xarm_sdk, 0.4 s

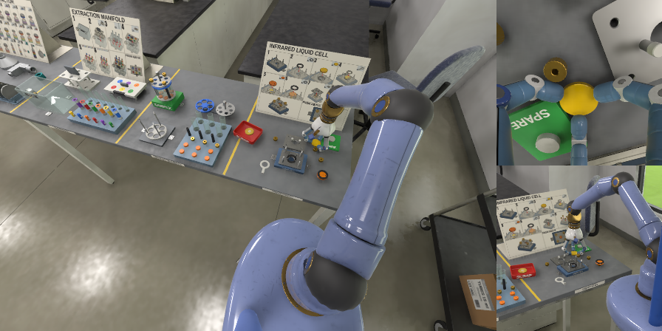R 608 -33 1, -1 1 -100, 90 44 0, 35, tips 0 -26 132, 22 12 132, -22 12 132. Base. Camera 7 164 701, 52 10 -85, 18 -98 0
arm.set_servo_cartesian([607.7, -32.7, 1.4, -179.7, -0.7, 116.2])
arm.set_gripper_position(207)
arm.move_thumb(0.0, -26.1, 132.1)
arm.move_index(21.7, 12.2, 132.0)
arm.move_middle(-21.6, 12.2, 131.7)
base.move(0.0, 0.0, 0.0)

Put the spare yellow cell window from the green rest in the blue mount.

arm.set_servo_cartesian([607.9, -33.4, 9.2, -179.7, -0.7, 116.2])
arm.set_gripper_position(117)
arm.move_thumb(0.0, -24.0, 131.1)
arm.move_index(17.0, 10.4, 130.2)
arm.move_middle(-17.0, 10.1, 129.9)
base.move(0.2, 0.1, 0.0)
